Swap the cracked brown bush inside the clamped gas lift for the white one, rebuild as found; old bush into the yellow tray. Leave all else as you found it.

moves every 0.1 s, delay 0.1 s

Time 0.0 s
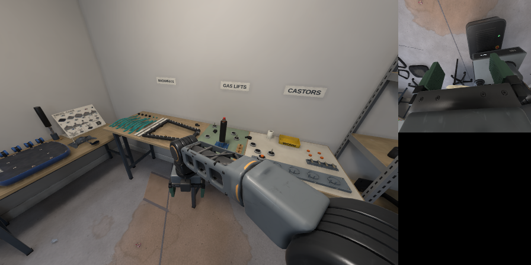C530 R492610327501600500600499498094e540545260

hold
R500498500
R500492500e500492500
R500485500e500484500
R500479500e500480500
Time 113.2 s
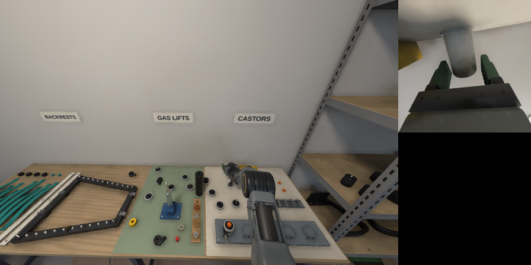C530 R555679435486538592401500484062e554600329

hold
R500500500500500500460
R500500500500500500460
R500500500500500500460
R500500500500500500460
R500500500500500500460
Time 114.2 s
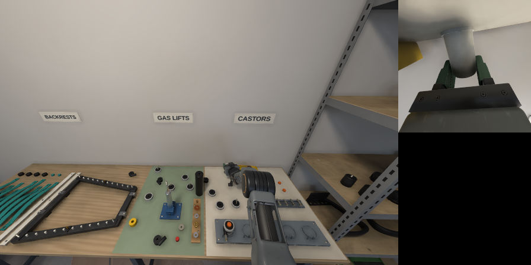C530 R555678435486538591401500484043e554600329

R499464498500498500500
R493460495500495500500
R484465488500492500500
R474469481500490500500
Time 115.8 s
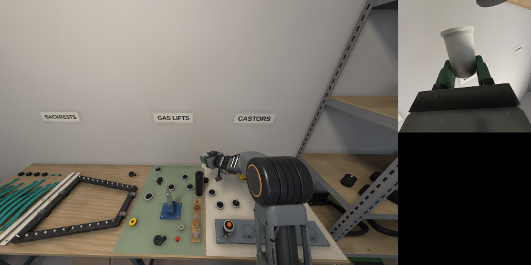C530 R508628398440538571424501435043e542557296

R460480468500488500500
R460481468500488500500
R460482468500487500500
R460482468500487500500
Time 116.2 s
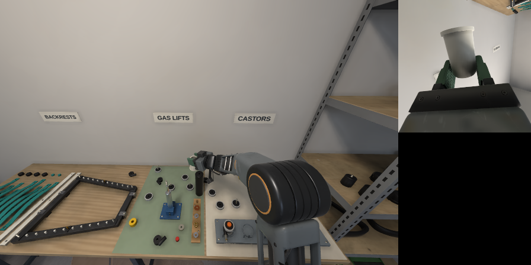C530 R490619384429537559436500423043e538551286

R461483467500488500500
R461484467500488500500
R461485468499488500500
R465490472499490501500
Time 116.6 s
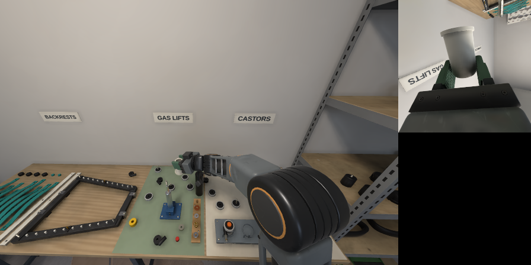C530 R473611369419538545452501412043e536549278

R473496477500491501500
R483503485501493500500
R492509493500495500500
R497511497500496500500
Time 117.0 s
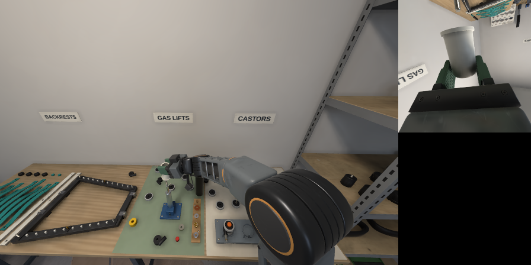C530 R461610359414537534464500407043e534548276

R500508500
R501504500
hold
R500500500
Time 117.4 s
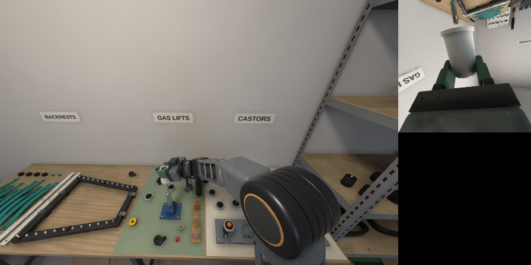C530 R460613358412537530467500405043e533549278

hold
hold
R500508500
R500519500
R500530500
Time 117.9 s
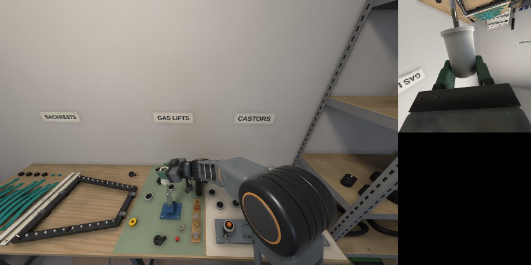C530 R460616358412537531467500406043e533549279

R500537501
R500537501
R500532500
R500523499
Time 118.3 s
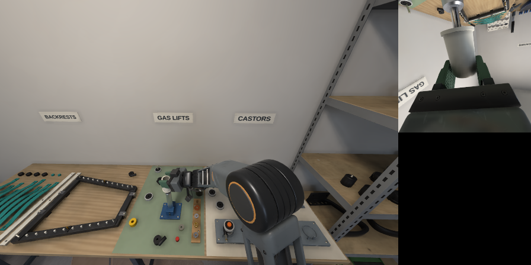C530 R460631358412537530467500405043e529553286

R501517500
R501517500
R500521500
R500526500
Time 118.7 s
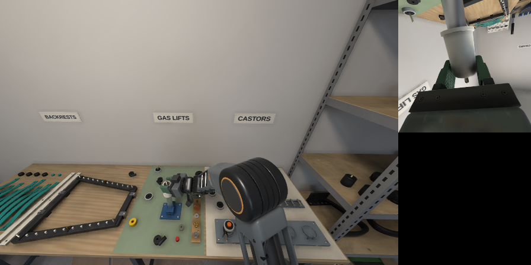C530 R460640358412537530467500405043e527556292

R500528500
R500530501
R500530501
R500529501
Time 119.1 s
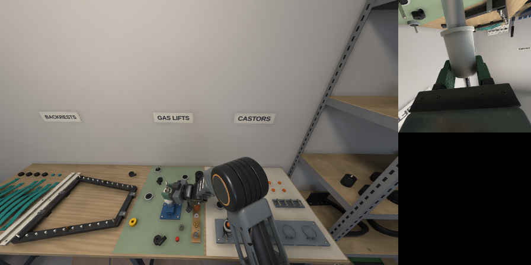C530 R460652358412537530467500405043e523562299

R500528501
R500523501
R500518501
R500511501
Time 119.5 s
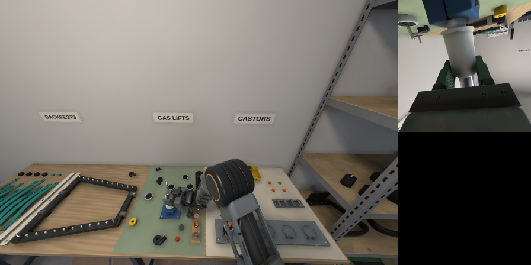C530 R460664358412537530467500405043e520569306

R500505501
hold
hold
R500500500500500500500
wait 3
R500500500500500500519
hold
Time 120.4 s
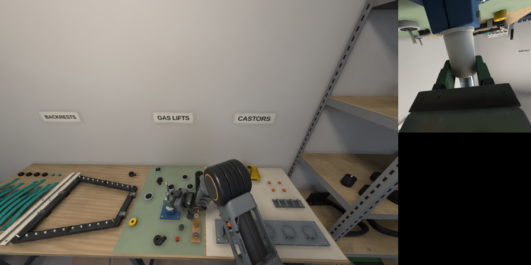C530 R460666358412537530468500405043e520571308

hold
hold
hold
hold
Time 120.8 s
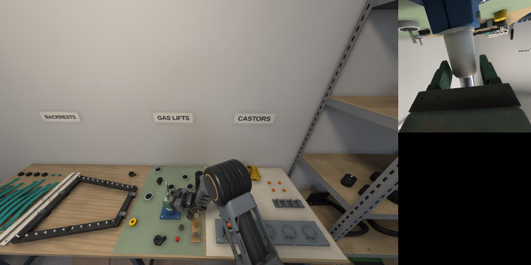C530 R460666358412537530467500405062e520571308

R503500499
R511501497
R523501493
R535500488
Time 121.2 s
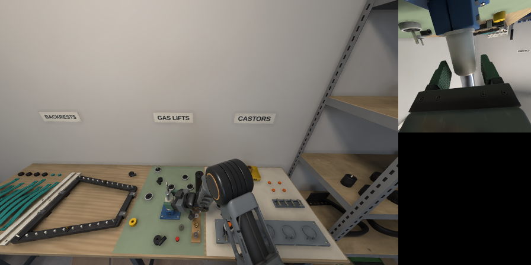C530 R463666357412537530468500405062e521571308

R541499484500500500490
R539497480
R527493476500499500500
R507489473500498500500
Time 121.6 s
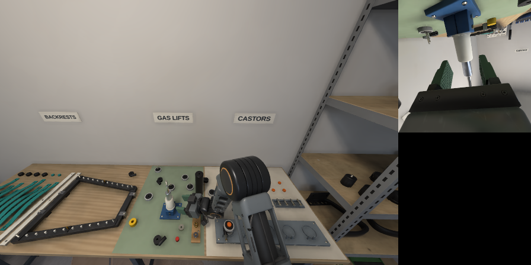C530 R480665349412537530467500406052e529567307

R486485472500498500500
R468483472500498500500
R458486476500498500500
R452493483
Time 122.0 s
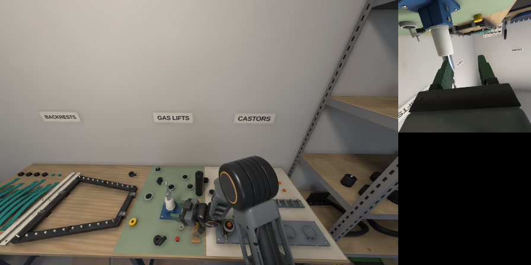C530 R471658338411537528470500405052e528560299

R450500491500498500500
R450508499
R451514505499499500500
R451517509499499500500
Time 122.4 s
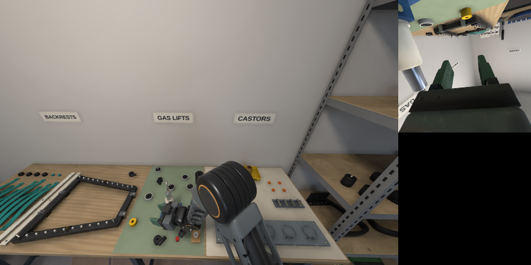C530 R450660335411537526472500404052e516562295

R452518510500499500500
R453518510500499500500
R455519509500499500500
R460521508500499500500
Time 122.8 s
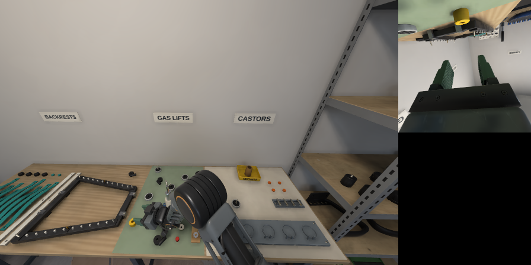C530 R428668339411538524474500403052e503573298

R470522507500499500500
R484521505
R495518503
R500511501
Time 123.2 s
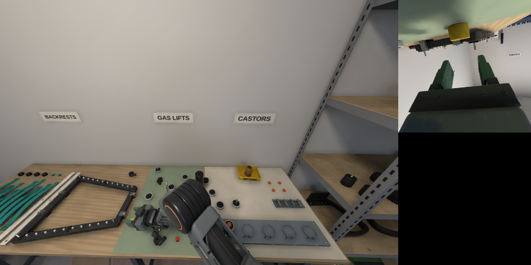C530 R417677341410538523475500403052e494584300

R501505501
hold
hold
R500500500
hold
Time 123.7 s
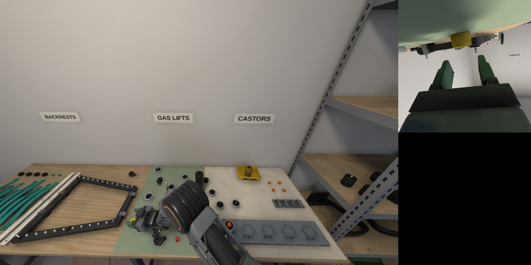C530 R417679341410538523475500403052e493586301

hold
R494507501
R489514502
R490518502
R494516502
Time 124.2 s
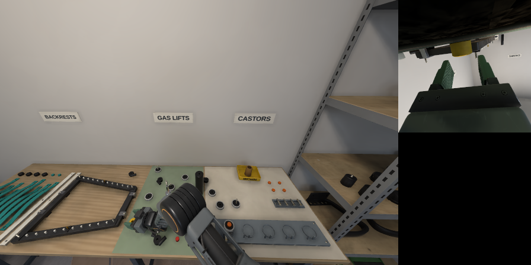C530 R414683341410538523475500403052e491590301

R497511501
R499506500
R500502500
hold
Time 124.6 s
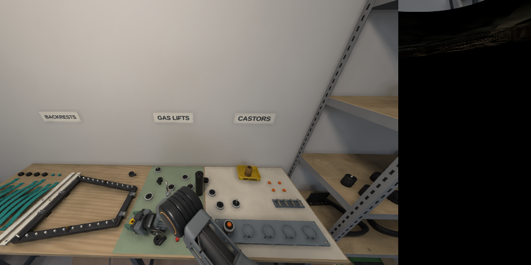C530 R413687342410538523475500403052e489595302

hold
R501500500500500500460
R501500500500500500460
R500500500500500500460
hold
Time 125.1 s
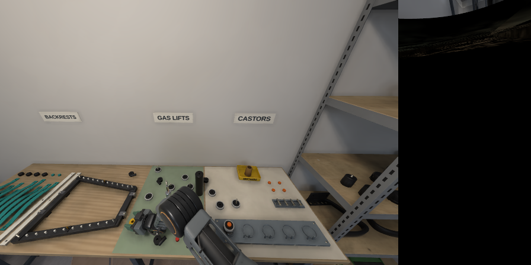C530 R413688342410538523475500403050e489595303

R500500499500500500460
R500500500500500500464
R500500500
hold
R500498500
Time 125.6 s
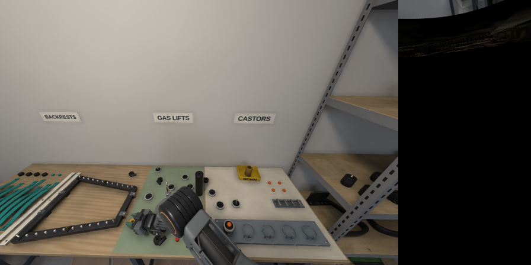C530 R413688342410538523475500403032e489595303

R500491500
R501481500
R506468499
R512459498
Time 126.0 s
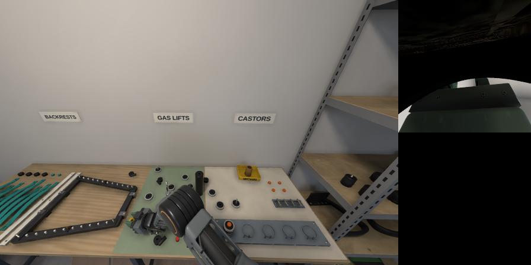C530 R413683342410538523475500403032e490591302

R521456497500501501500
R529458497
R532459496500501500500
R532459496500502500500
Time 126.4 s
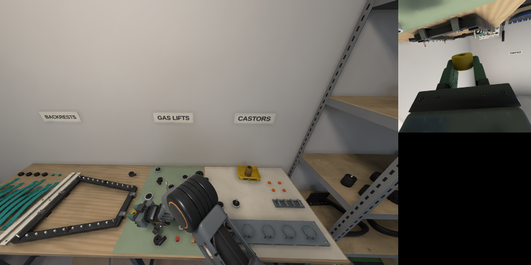C530 R422665341410537524474500403032e499575297

R532459496
R533459498500501500500
R533459502500501500500
R532459506500501500500
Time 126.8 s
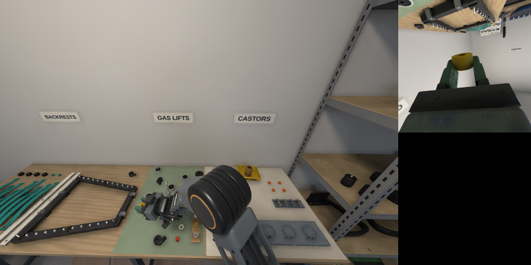C530 R436647339411537526472500404032e514560289

R531460513500501500500
R530462520500502500500
R528465526
R525468529500501500500
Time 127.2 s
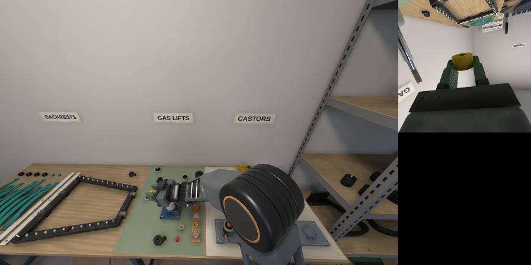C530 R450630344411537528470500405032e527551280

R520476528500501500500
R515486524
R508499516500501500500
R504509509
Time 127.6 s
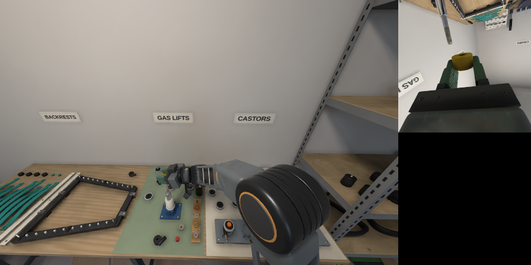C530 R459619356412537529469500405032e532550280

R501510503501501500500
R500506500
R500502499
hold
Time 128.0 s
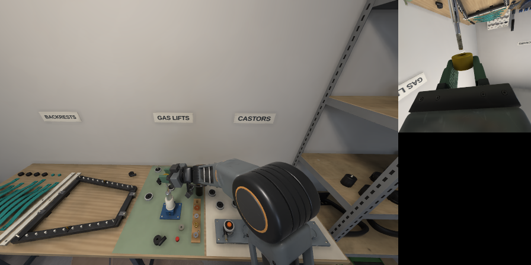C530 R460622358412537530467500405032e531551282

hold
R500507500
R499515501
R499521501
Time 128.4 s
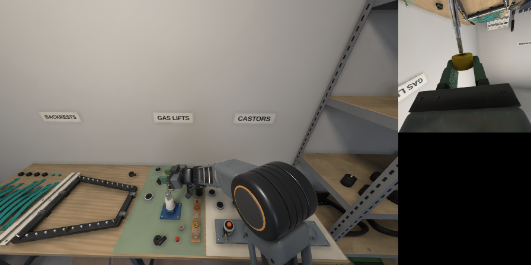C530 R460625358412537530467500405032e531551283

R500523500
R501518500
R500512500
R500507500
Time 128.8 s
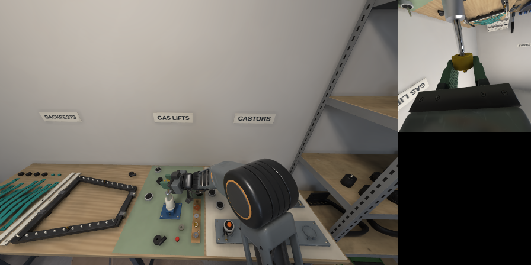C530 R460633358412537530467500405032e529554288

R500504500
hold
hold
hold
R500509500
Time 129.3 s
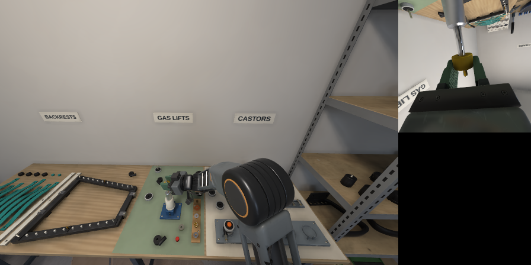C530 R460635358412537530467500405032e528555290

R500519500
R500523500
R501520500
R501513500
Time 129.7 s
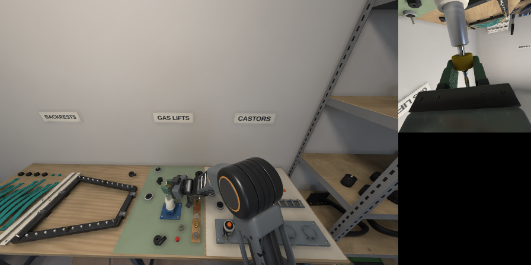C530 R460642358412537530468500405032e526557293

R500507500500500500520
hold
hold
hold
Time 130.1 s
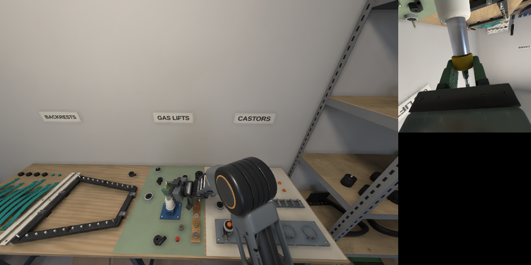C530 R460645358412537530468500405036e525559296

hold
hold
R502500500
R509500498
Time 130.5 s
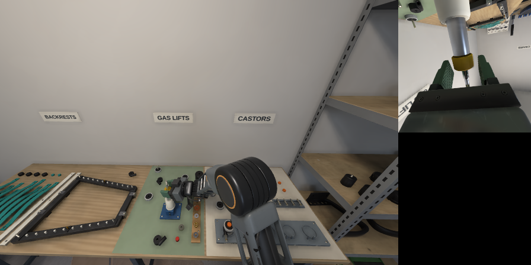C530 R460645358412537530468500405052e525559296

R517500494
R525500491500500499500
R532501489501498497481
R534502487504490491500
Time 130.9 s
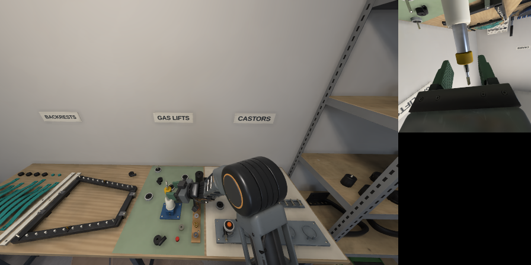C530 R469645355413538530468501405052e529557294

R534505485507482484500
R535508483509477479500
R534512481510475476500
R530517480510474475500
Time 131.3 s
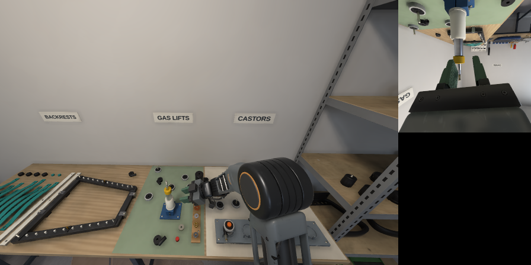C530 R484648348418557512497516401033e536554290

R526520481510474475500
R522524481510474475500
R518528480510474476500
R512532479511474476500
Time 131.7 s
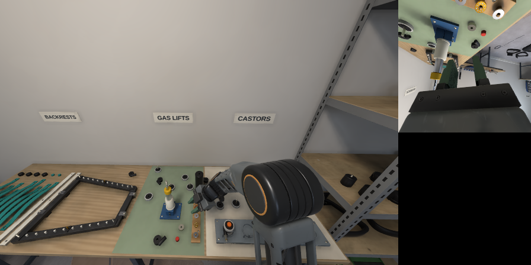C530 R495657339443582495543524413033e537552287

R508535479511474475500
R504537479510474475500
R501538481510475477500
R501536484509478480500
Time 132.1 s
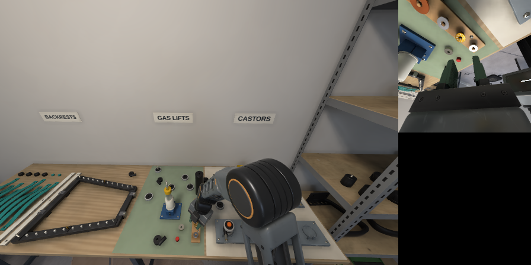C530 R498673330480598494580513441033e530554288

R501532489507483484500
R501525495504490491500
R500519499
R500511500
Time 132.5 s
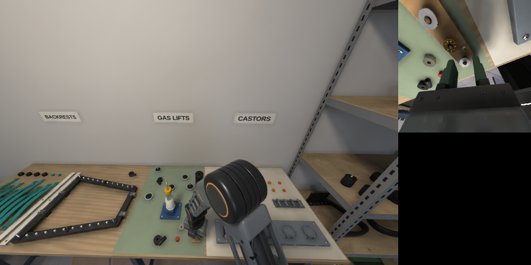C530 R499686326500600500592500460033e520559293

R500505500
R500502500
hold
hold
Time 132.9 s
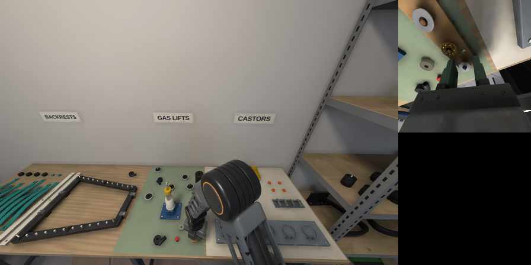C530 R498688326499600500592501460033e518561295

hold
R501499500
R501499500500500500467
hold
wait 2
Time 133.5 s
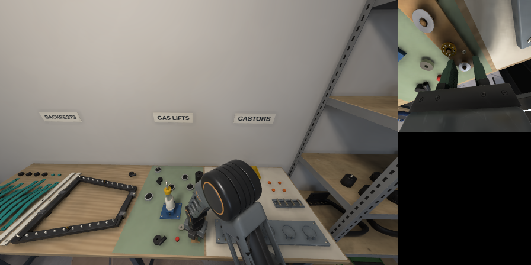C530 R499688326499600500592501460033e518561295

hold
hold
R500498500
R500490500
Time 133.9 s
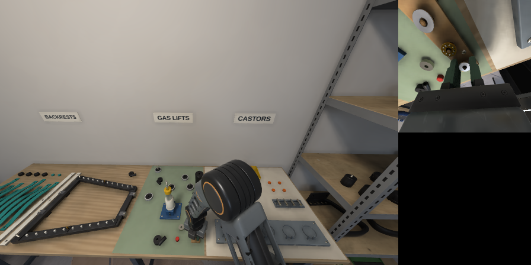C530 R499688326499600500592501460021e518561295

R499481500
R495468504
R490459509
R484454514
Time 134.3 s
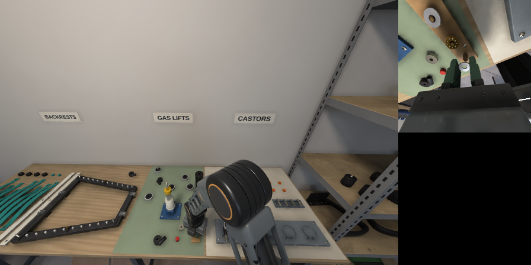C530 R498680327499600500592501460021e521557290

R481454517
R480455518
R479456518
R477457520
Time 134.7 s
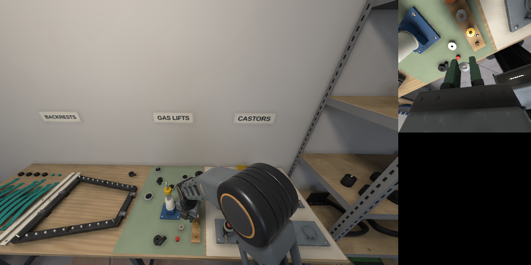C530 R490659334499600500592501460021e525552282

R476458521
R475460523
R473462525
R471465526
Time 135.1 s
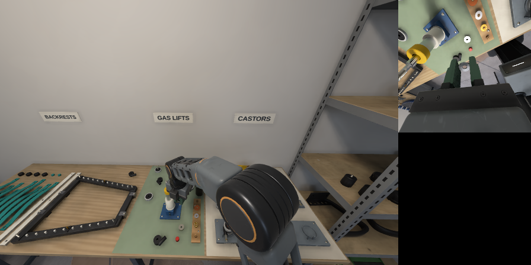C530 R479641343500600500592500460021e524552282

R470469526
R474477523500500500500
R479486519
R486499512
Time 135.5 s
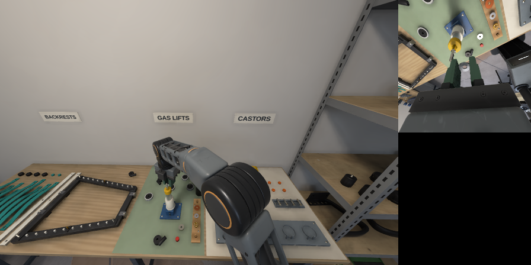C530 R467627354500600500592500460021e517558289

R493510506
R498510502
R500506501
R500503500
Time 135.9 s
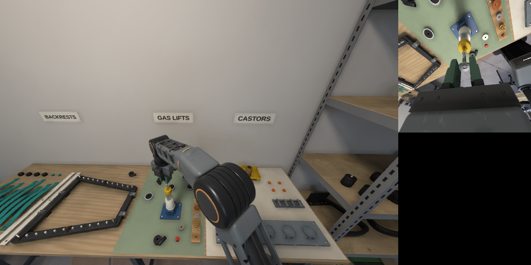C530 R463628357500600500592500460021e514561292

hold
hold
hold
R500501500
R500503500
